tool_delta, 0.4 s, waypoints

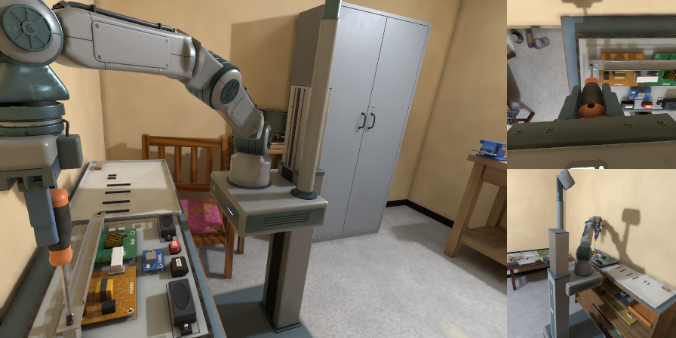R -239 194 310, 3 100 2, -45 0 89, 31. Base. Camera 417, 3 30 95, 100 -9 0

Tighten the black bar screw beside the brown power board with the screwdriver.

R498505505503500608491 B500500500
